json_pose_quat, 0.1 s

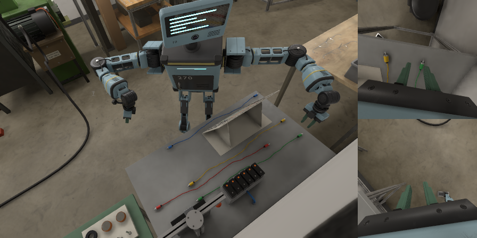R 380 -403 111, 7 -34 -94, -98 -18 0, 30. L 327 680 82, 10 -14 -99, 80 59 0, 34. Base. Camera 1061 126 1119, -56 -16 -81, -13 99 -10
{"right": {"position": [0.380, -0.403, 0.111], "rotation": [0.111, 0.758, -0.629, 0.135], "gripper": 0.030}, "left": {"position": [0.327, 0.680, 0.082], "rotation": [0.074, 0.449, 0.890, -0.040], "gripper": 0.034}, "base": [0.000, 0.000, 0.000]}

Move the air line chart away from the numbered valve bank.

{"right": {"position": [0.380, -0.404, 0.111]}, "left": {"position": [0.350, 0.676, 0.071], "rotation": [0.076, 0.439, 0.894, -0.037]}}
